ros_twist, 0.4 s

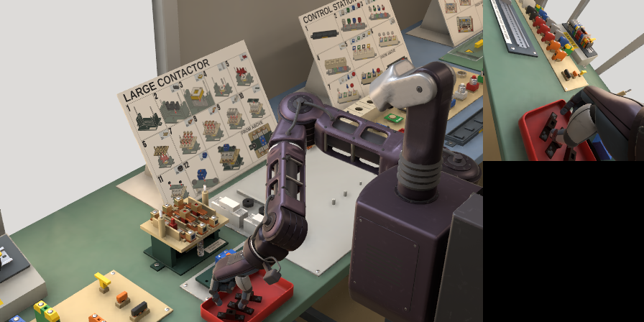R 321 146 37, 0 0 -100, 87 50 0, 18, tips 13 19 104, 13 61 106, 5 37 61, -8 34 53, -19 33 48. Base. Camera -394 896 979, 58 -63 -52, -74 -67 -1

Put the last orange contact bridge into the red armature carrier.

twist: {linear: {x: 0.091, y: -0.196, z: 0.082}, angular: {x: 0.01, y: 0.00, z: -0.68}}
gripper: {position: 0.018}
thumb: {thumb_x: 0.000, thumb_y: 0.000, thumb_z: 0.000}
index: {index_x: 0.000, index_y: 0.000, index_z: 0.000}
middle: {middle_x: 0.000, middle_y: 0.000, middle_z: 0.000}
ring: {ring_x: 0.000, ring_y: 0.000, ring_z: 0.002}
little: {little_x: 0.002, little_y: 0.000, little_z: 0.003}
cmd_vel: {linear: {x: 0.000, y: 0.000}, angular: {z: 0.000}}
